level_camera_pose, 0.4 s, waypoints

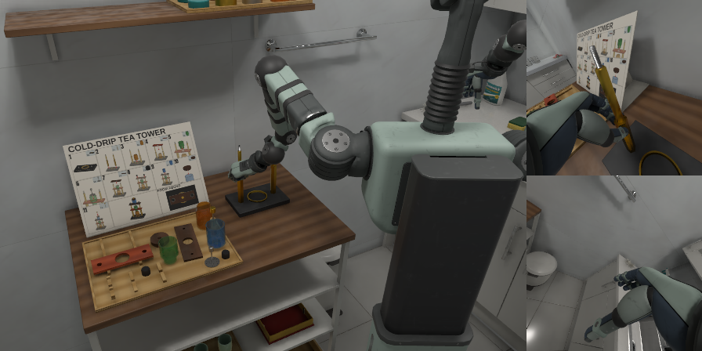R 613 452 1179, 0 100 0, 1 0 100, 81, tips 13 -10 103, 18 89 104, 3 90 105, -11 90 102. L -76 752 1230, -7 85 53, 99 1 11, 12, tips 12 -27 104, 20 -52 106, 5 -51 105, -8 -34 53. Base. Camera 879, 0 52 85, 100 0 0
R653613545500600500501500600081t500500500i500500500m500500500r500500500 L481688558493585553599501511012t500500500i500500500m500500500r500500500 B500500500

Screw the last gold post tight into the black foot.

L480688557520585548592500461001t505469485i497519492m499515492r500500497 B500499500
